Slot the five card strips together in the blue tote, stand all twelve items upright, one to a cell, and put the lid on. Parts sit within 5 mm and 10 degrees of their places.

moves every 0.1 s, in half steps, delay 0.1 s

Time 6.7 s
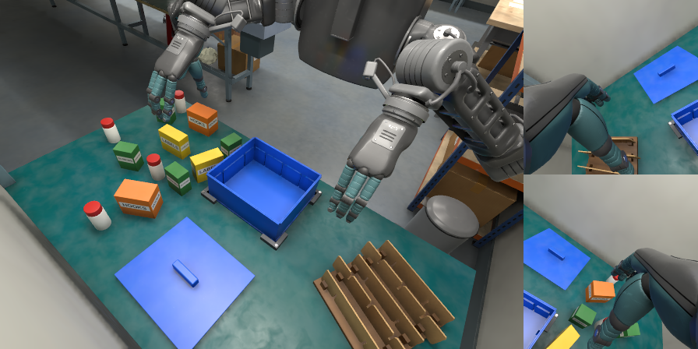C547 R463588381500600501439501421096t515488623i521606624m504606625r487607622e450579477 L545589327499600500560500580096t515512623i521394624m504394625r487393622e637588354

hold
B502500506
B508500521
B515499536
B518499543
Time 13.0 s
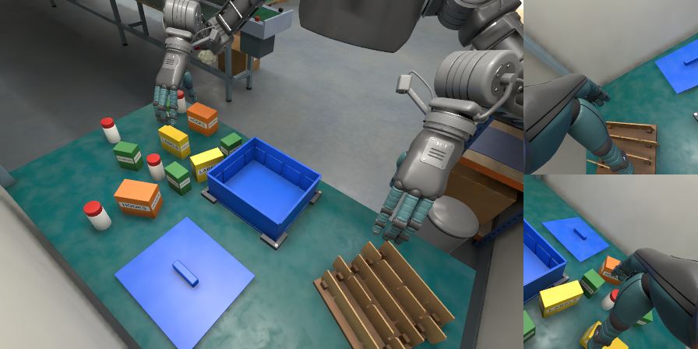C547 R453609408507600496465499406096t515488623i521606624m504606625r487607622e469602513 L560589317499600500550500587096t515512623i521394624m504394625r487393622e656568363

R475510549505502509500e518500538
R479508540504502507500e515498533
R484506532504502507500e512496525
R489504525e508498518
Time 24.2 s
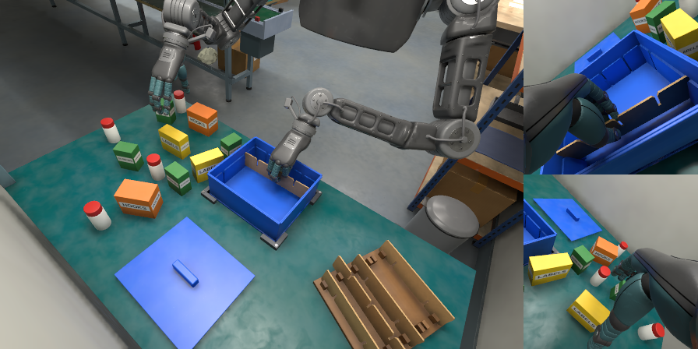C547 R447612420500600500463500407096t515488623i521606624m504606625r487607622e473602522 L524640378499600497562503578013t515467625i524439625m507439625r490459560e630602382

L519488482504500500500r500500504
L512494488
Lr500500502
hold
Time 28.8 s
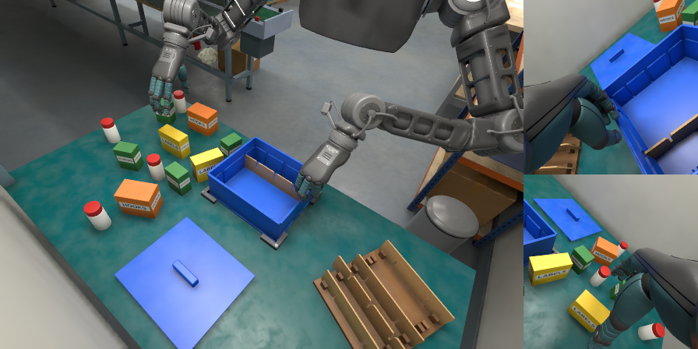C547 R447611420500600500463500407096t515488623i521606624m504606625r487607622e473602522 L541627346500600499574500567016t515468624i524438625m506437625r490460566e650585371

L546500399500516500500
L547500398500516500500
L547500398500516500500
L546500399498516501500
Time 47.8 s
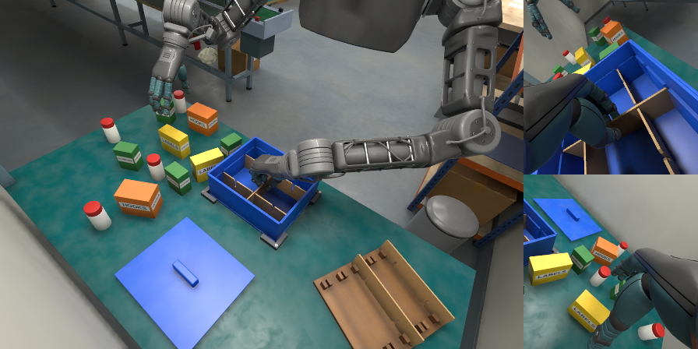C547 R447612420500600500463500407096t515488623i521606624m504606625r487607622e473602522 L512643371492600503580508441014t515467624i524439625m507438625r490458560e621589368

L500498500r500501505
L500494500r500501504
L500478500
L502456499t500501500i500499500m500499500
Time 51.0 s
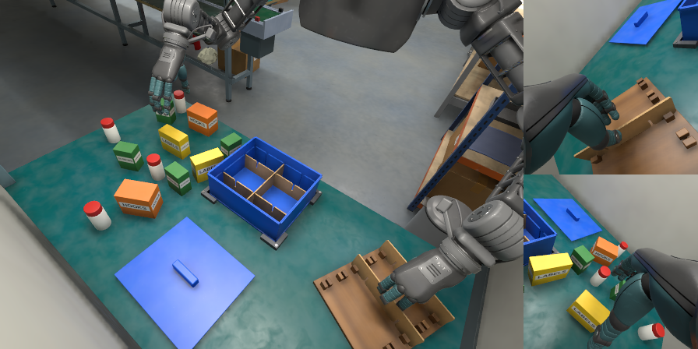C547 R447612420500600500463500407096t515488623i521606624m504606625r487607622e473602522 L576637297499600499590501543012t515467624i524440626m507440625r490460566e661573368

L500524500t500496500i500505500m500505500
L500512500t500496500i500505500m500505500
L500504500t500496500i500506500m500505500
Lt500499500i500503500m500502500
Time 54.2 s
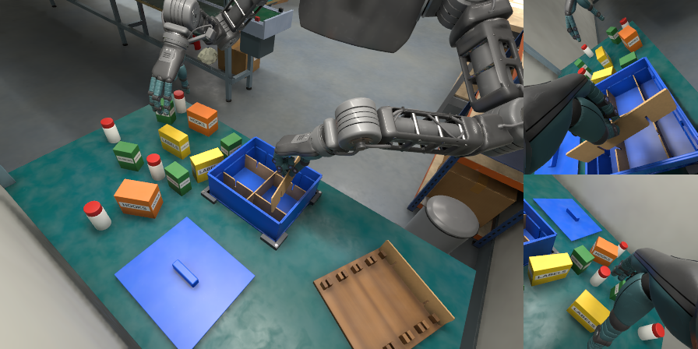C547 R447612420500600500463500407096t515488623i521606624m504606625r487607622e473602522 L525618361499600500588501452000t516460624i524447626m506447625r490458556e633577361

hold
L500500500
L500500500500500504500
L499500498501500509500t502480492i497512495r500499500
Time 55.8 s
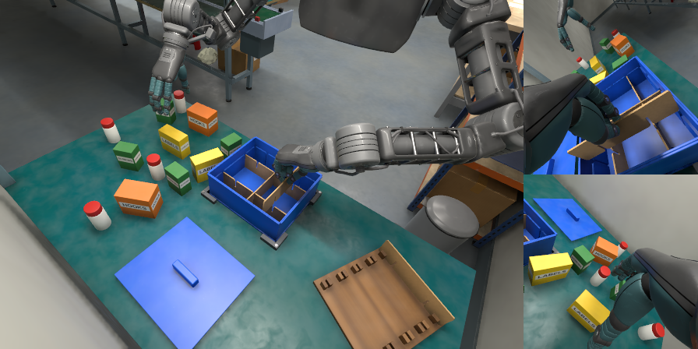C547 R447612420500600500463500407096t515488623i521606624m504606625r487607622e473602522 L524625361490599503579510440000t515460624i525448625m506447625r490457556e633581363

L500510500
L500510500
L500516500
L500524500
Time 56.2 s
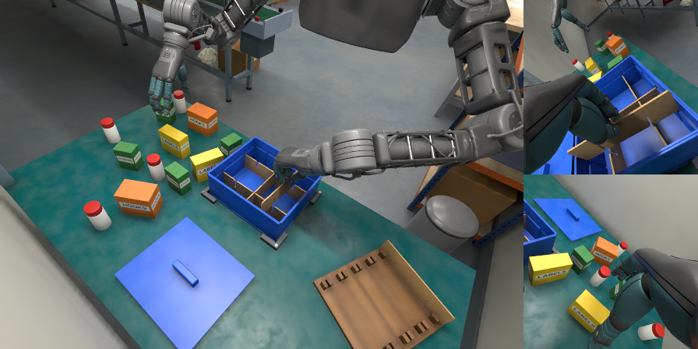C547 R447612420500600500463500407096t515488623i521606624m504606625r487607622e473602522 L524628362490599503578510438000t515460624i525448625m506447625r490457556e632582364

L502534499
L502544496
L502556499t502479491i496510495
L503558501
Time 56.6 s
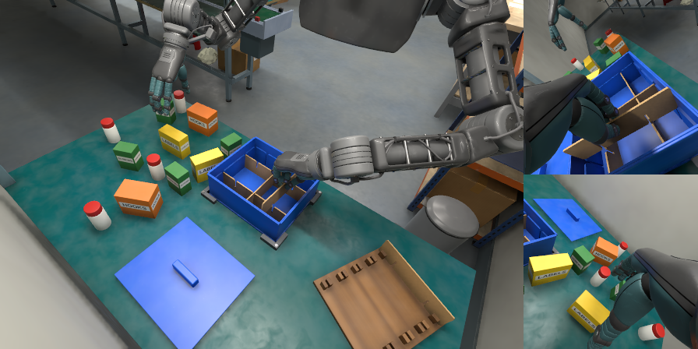C547 R447612420500600500463500407096t515488623i521606624m504606625r487607622e473602522 L524632361489599503578511438000t516460624i525448625m506447625r490457556e632584365

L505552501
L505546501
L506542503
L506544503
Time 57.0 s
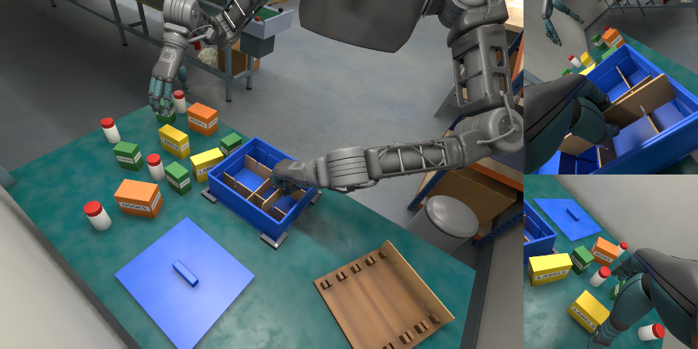C547 R448612419500600500463500407096t515488623i521606624m504606625r487607622e473602522 L524637361488599502577511438000t516460624i524448625m506447625r490457554e632586366

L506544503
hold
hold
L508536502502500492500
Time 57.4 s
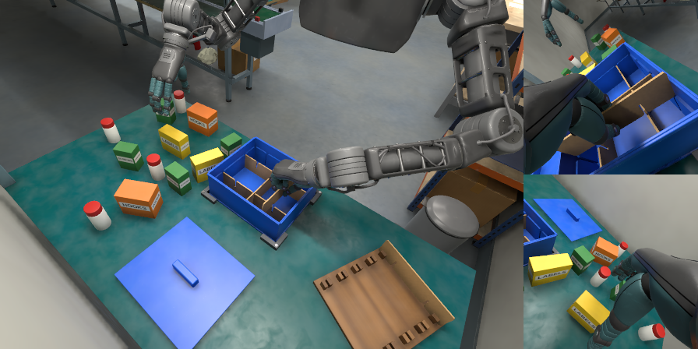C547 R448612419500600500463500407096t515488623i521606624m504606625r487607622e473602522 L523637361487599502577511437000t516460624i524448625m506447625r490457554e632586366

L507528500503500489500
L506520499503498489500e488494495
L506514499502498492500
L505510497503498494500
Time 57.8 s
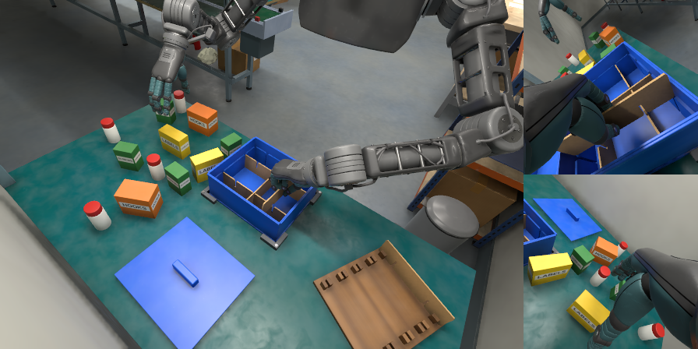C547 R447612420500600500463500407096t515488623i521606624m504606625r487607622e473602522 L524637361491600502578508437000t516460624i524447625m506447625r490457554e630584365

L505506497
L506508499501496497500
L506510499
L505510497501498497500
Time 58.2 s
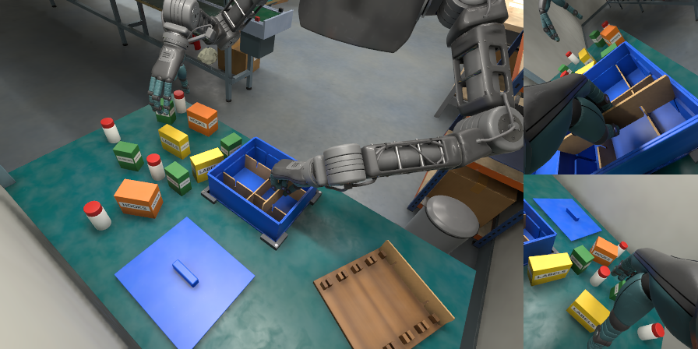C547 R447611420500600500463500407096t515488623i521606624m504606625r487607622e473602522 L524636361492600502579507439000t515460624i524447625m506447625r490456555e630584365

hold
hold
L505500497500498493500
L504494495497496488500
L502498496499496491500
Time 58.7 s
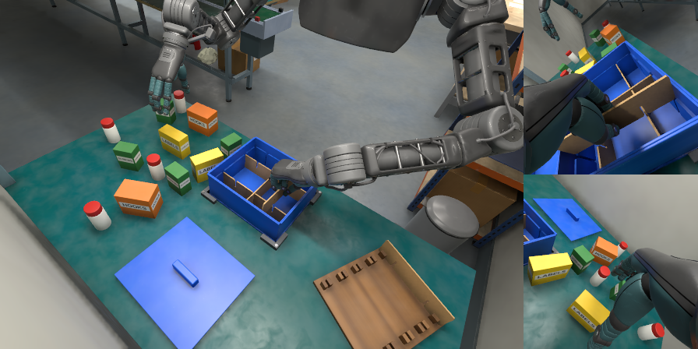C547 R447612420500600500463500407096t515488623i521606624m504606625r487607622e473602522 L524636360497600501580503440000t515460624i524447625m506447625r490457555e629583364

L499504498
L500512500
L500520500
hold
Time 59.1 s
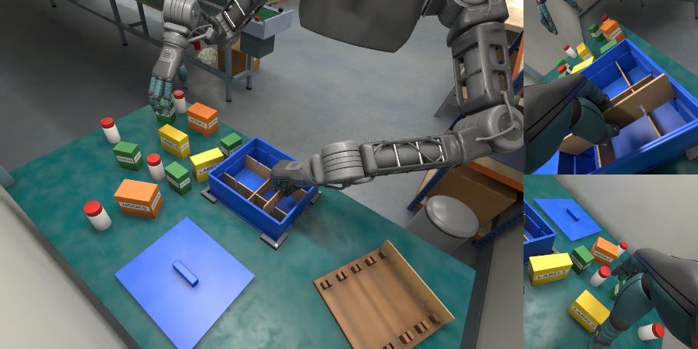C547 R447611420500600500463500407096t515488623i521606624m504606625r487607622e473602522 L524637360498600501580503440000t516460624i524447625m506447625r490457555e629584365

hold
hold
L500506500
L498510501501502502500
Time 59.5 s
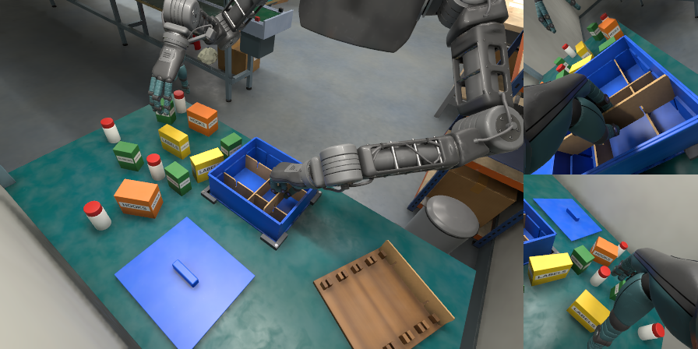C547 R447612420500600500463500407096t515488623i521606624m504606625r487607622e473602522 L524639360497600501580503440000t516460624i524447625m506447625r490457555e629584365

L498520501
L498528501
L498522501
hold
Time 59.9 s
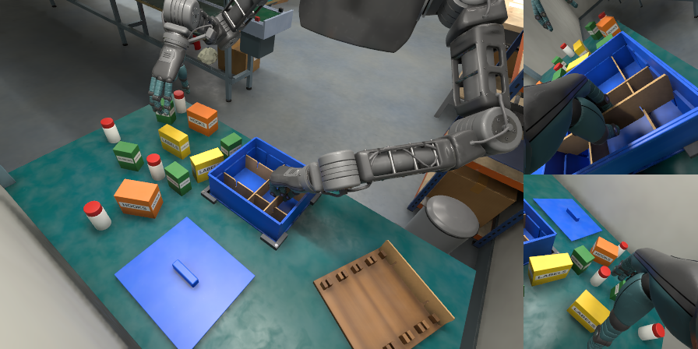C547 R447612420500600500463500407096t515488623i521606624m504606625r487607622e473602522 L524643360497600502580503440000t516460624i524448625m506447625r490457555e628586366

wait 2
L498500501t501489496i498505498m500505497
Lt500499500i500500501m500501500
Lt500502500i500498500m500498500
L500498500t500504500i501496500m500496500
L500488500499502498500t500506499i501492499m500492499r500501502
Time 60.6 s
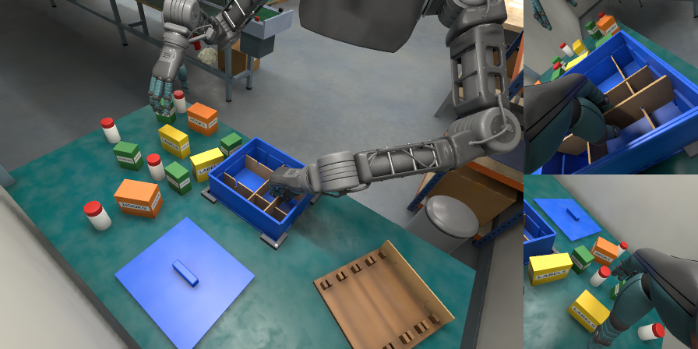C547 R447612420500600500463500407096t515488623i521606624m504606625r487607622e473602522 L524643360497600502580503440003t515463624i524446625m506445625r490457556e628586366

L499474498496502498500t500506500i500493500m500493500r500501505
L497470499496502498500t500503500r500501505
L500472500498504497500m500499501r500501505
L500482500i499500500r500501505
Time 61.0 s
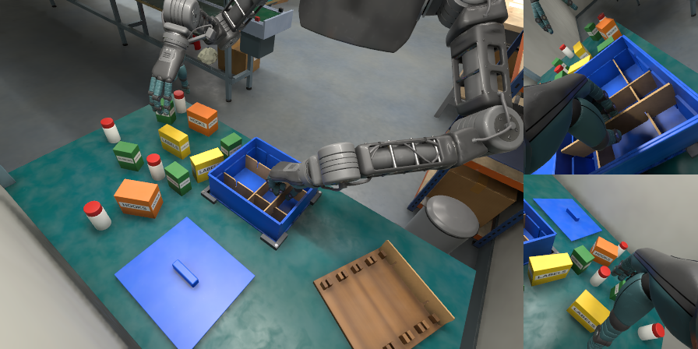C547 R447612420500600500463500407096t515488623i521606624m504606625r487607622e473602522 L524637360499600499578501438014t515468624i524439625m506438625r490458561e627583364

Lr500501504
Lr500501503
Lt500496500i500504500m500505499r500501502
Lm500505499
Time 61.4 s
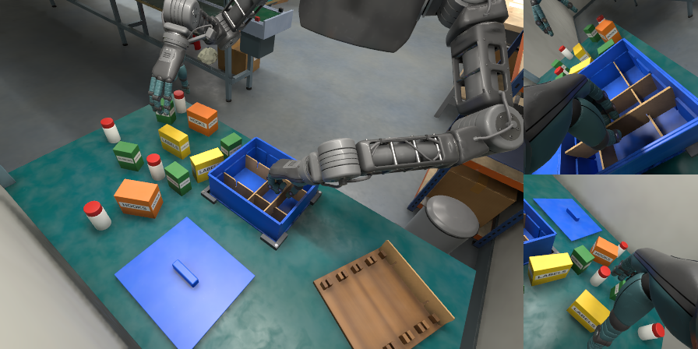C547 R447612420500600500463500407096t515488623i521606624m504606625r487607622e473602522 L524636360499600500578500437010t515466624i524441625m506441625r490460566e627583364

Li500504500m500505500
Lt499497500i500505500m500504500
Lt499497500i500505500m500504500
Li500505500m500505500
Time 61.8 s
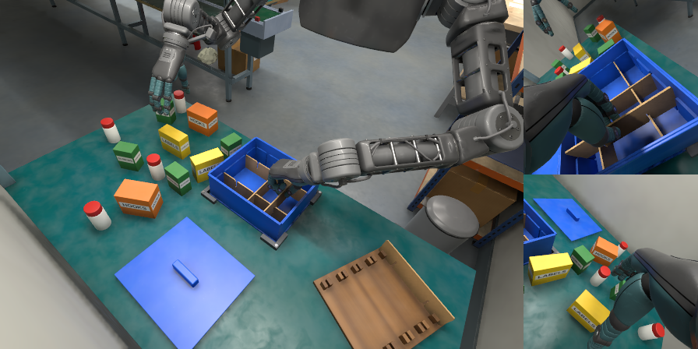C547 R447612420500600500463500407096t515488623i521606624m504606625r487607622e473602522 L524636360499600500578500437002t515463624i524446625m506446625r490460566e627583364

Li500504500
Lt501493497i499503498m500503498r500500499
Lt502484494i498506497m499505496r500500497
Lt503478490i497509495m499508494
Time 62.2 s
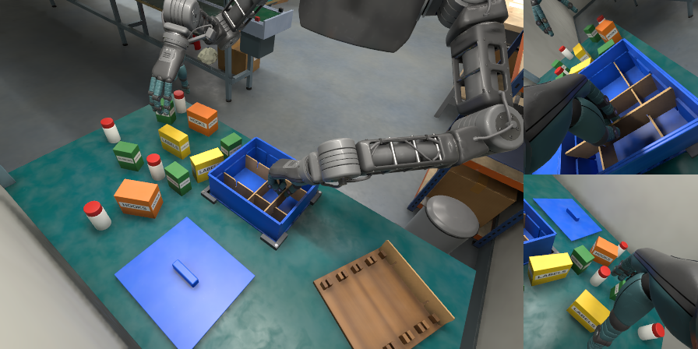C547 R447612420500600500463500407096t515488623i521606624m504606625r487607622e473602522 L524636360499600500578500437000t515461623i524448625m506447625r490460564e627583364

Lt503480492r500500497
Li498510496m499509495r500500497
L500500500
L500508500r500500497
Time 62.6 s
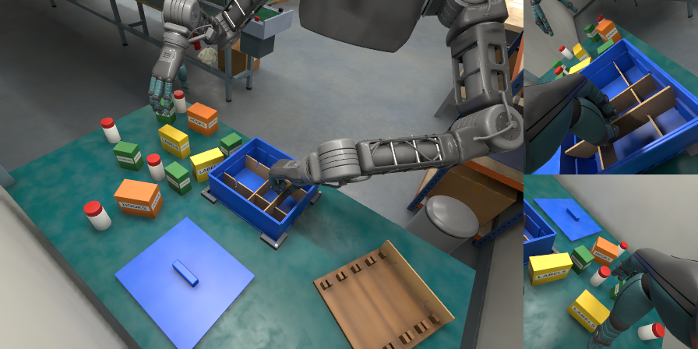C547 R447612420500600500463500407096t515488623i521606624m504606625r487607622e473602522 L524636360499600500578500437000t515460623i524448625m505448624r490460561e627583364

L500518500t502481492r500499497
L500524500
L499526498r500499498
L499528498
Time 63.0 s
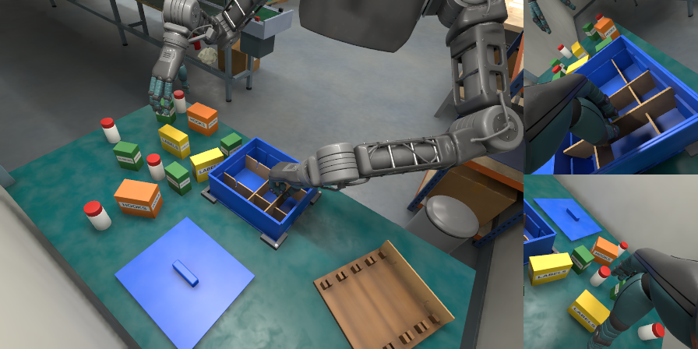C547 R448612420500600500463500407096t515488623i521606624m504606625r487607622e473602522 L524640360499600500578500437000t515460623i524448625m505448624r490459558e627584365

L500524500m500509496r500499498
L500516500
hold
L500506500
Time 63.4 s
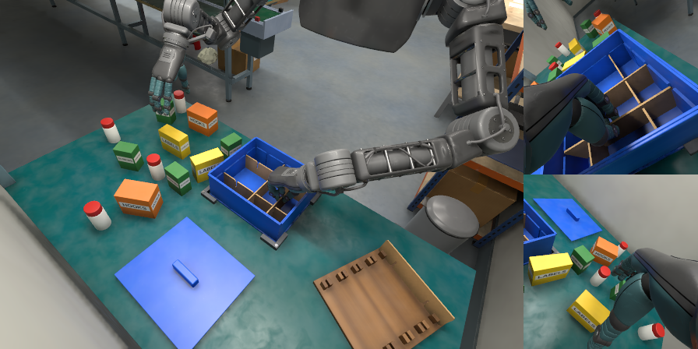C547 R447612420500600500463500407096t515488623i521606624m504606625r487607622e473602522 L524643360499600500578500438000t515460623i524448625m506448624r490458556e626585366

hold
Lt501485495i497508497m500507497r500499500
L500504500t500495498i499503499m500502499
Lt500501500i500499500m500499500r500501500
Lt500503500i501497500m500497500r500501500
Lt500505500i501494500m500495500
Lt500506500i501491500m500492500r500501504
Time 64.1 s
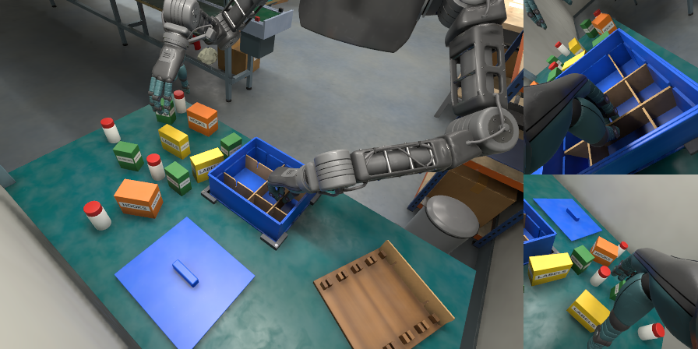C547 R447612420500600500463500407096t515488623i521606624m504606625r487607622e473602522 L524643360499600500578500438003t515463624i524446625m506445625r490458556e626585366

Lt500504500i500494500m500494500r500501505
L500498500t500502501i499497500m500497501r500500507
Lr500501506
hold
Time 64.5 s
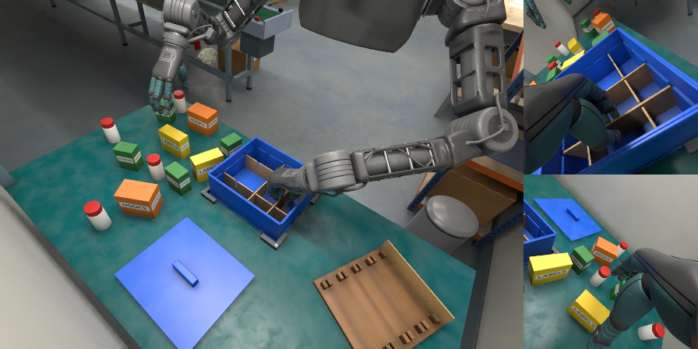C547 R447612420500600500463500407096t515488623i521606624m504606625r487607622e473602522 L524643360499600500578500437015t515468624i524439625m506439625r490459563e626585366

L500494500
L500476500r500500501e504486491
L502454499500498500500t500501500i500499500m500499500
L511430491500494500500
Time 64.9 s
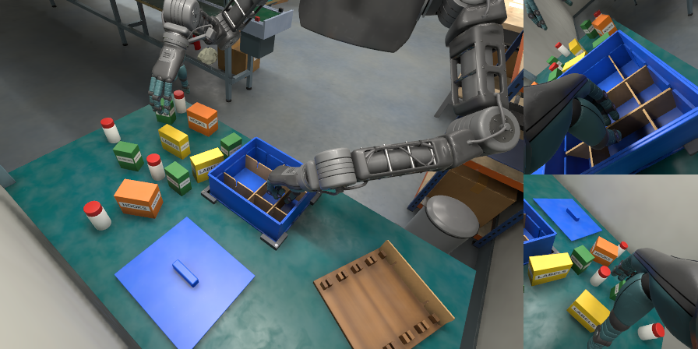C547 R447612420500600500463500407096t515488623i521606624m504606625r487607622e473602522 L524638360499600499578500438015t515468625i524439625m506439626r490460566e627583364

L524420481500490500500
L550446462500478500500m500499500
L576482444502466499500
L590500436502462499500
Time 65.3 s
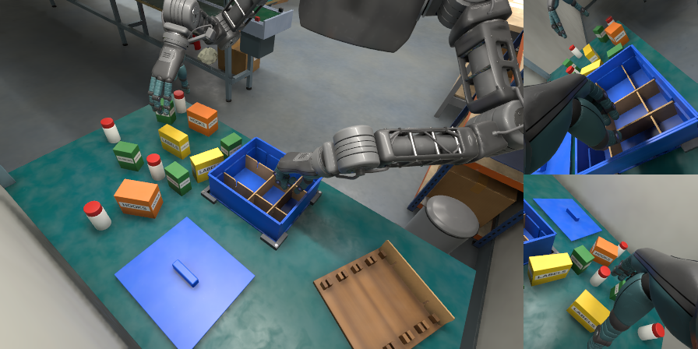C547 R447611420500600500463500407096t515488623i521606624m504606625r487607622e473602522 L534626352499600499587500451016t515469625i524438625m506438626r490460566e640578363

L592502435500460500500e591474514
L589502434500460500500e589470518
L589500434500460500500e579470521
L589500434500460500500e570468521
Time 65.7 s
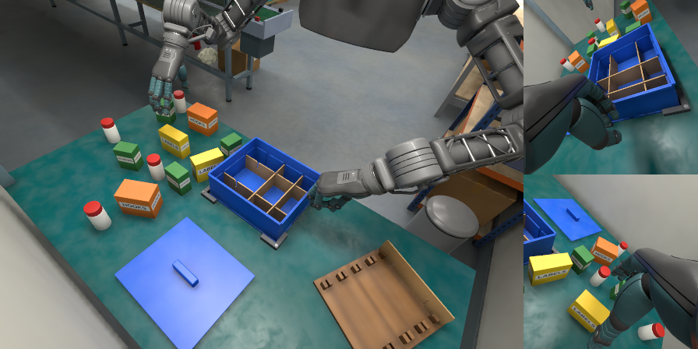C547 R447612420500600500463500407096t515488623i521606624m504606625r487607622e473602522 L552627340499600499597500476017t515469625i524438625m506438626r490460566e659572367

L589500434500460500500
L589502434500460500500
L589502434500460500500
L587500435500462500500
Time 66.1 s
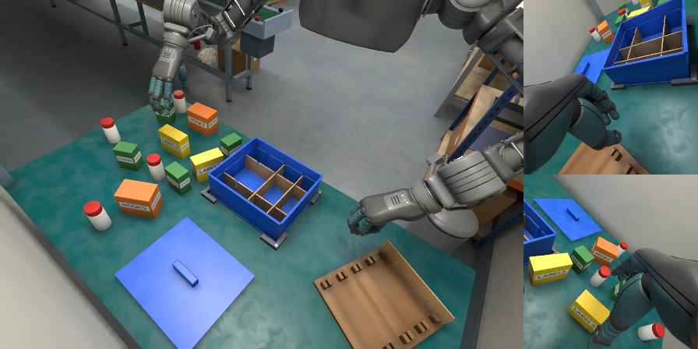C547 R447612420500600500463500407096t515488623i521606624m504606625r487607622e473602522 L571627325499600499600501506017t515469625i524438625m506437626r490460566e672565372

L587500435500462500500
L586506434500460500500
L580514439500464500500
L553526460499476498500
